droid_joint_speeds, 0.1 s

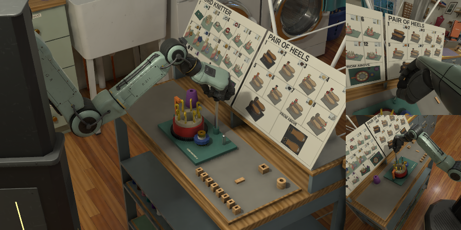R joints 65 16 104 -6 -80 40, 353 -555 195, 35 -5 -94, -17 -99 -1, 23, tips 20 35 148, 31 77 150, 8 77 149, -13 51 67. Torso joints 706. Base. Camera -1246 -460 1202, 83 3 -56, 0 -100 -5

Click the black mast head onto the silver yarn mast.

[-0.01, -0.01, 0.02, -0.01, 0.00, 0.01, 0.93, 0.000, 0.000, 0.000, 0.000, 0.000, 0.000, 0.000, 0.000, 0.000, 0.000, 0.000, 0.000, -0.001, 0.000, 0.000, 0.00]
